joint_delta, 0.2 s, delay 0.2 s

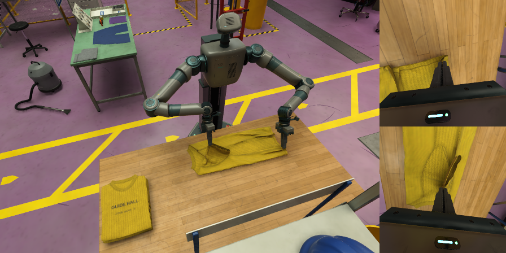R joints 74 57 -83 133 -121 86 -15, 533 -264 135, 35 0 -94, 94 1 35, 3. L joints 61 45 -74 109 -134 79 154, 663 238 57, 43 1 -90, 90 1 43, 3. Torso joints 735. Base. Camera 1290 -580 1248, -64 15 -75, 28 96 -4

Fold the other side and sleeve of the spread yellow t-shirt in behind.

R432517472556359481556502 L450522491557370468559502 B500500500
